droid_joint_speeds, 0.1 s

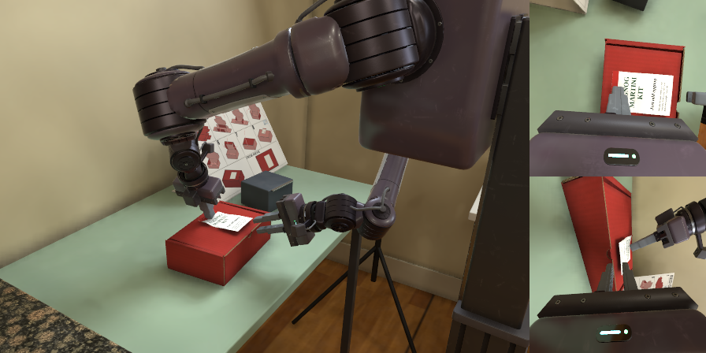R joints 28 26 -111 92 77 -38 -53, 414 -33 94, 91 15 -37, 37 6 93, 16. L joints 69 17 -98 63 -48 4 52, 554 -6 93, 7 -42 -90, -99 -16 0, 0. Torso joints 848. Base. Camera -161 763 632, 53 -75 -39, -81 -58 1

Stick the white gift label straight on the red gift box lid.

[-0.33, -0.08, 0.32, -0.40, -0.28, 0.31, 0.20, 1.00, -0.01, -0.01, 0.00, -0.02, 0.00, 0.01, -0.01, 1.00, 0.003, 0.000, 0.000, 0.00]
